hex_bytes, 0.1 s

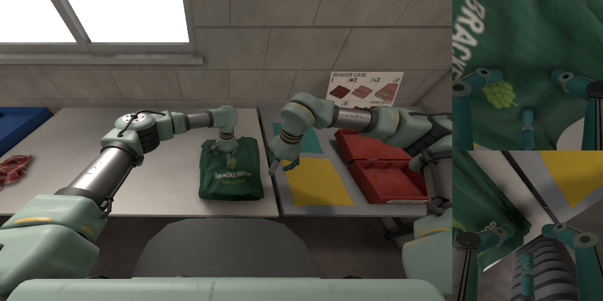R 185 457 318, 0 100 0, 35 0 -94, 45, tips 0 -30 147, 27 15 146, -27 15 147. L 1 563 443, 0 100 0, -94 0 34, 74, tips 0 45 146, 39 -23 146, -39 -22 146. Base. Head 0 49. Camera 1467, 0 75 66, 100 0 0

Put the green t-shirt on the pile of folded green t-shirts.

800800800800800800AF98008008008008008008008008007FE80C7A9800800800768800800800800800800800800800800800800800800
